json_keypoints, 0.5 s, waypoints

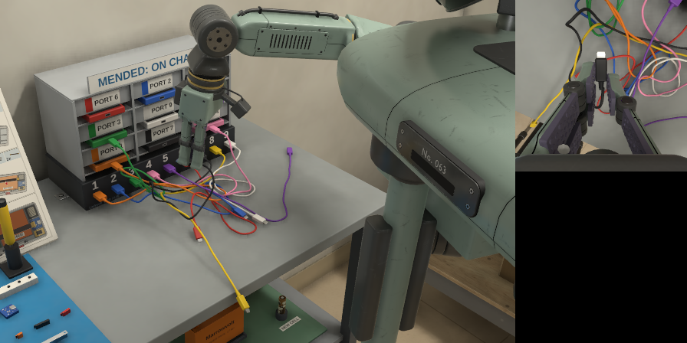R 602 252 150, 10 14 -99, 79 -61 -1, 12. Base. Camera -392 490 737, 80 -29 -52, -33 -94 2
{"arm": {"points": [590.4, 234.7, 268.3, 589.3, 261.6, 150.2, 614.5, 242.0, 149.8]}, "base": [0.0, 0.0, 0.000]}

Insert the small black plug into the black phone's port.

{"arm": {"points": [685.1, 234.1, 246.5, 699.5, 252.0, 128.3, 708.0, 233.8, 128.3]}, "base": [0.2, 0.1, 0.000]}
